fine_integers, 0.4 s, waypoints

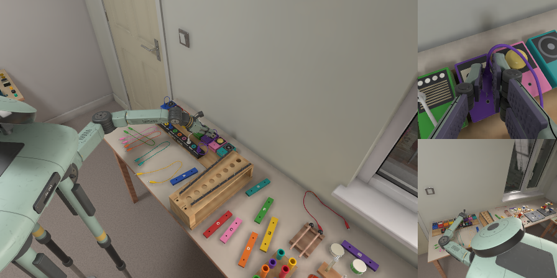R 709 -573 93, 30 -68 -67, -92 -40 0, 11. Base. Camera -392 -653 1108, 71 5 -70, 7 -100 -1
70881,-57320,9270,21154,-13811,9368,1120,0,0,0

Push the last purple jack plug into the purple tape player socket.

70651,-56881,8364,21158,-13849,9371,716,-8,-15,-1
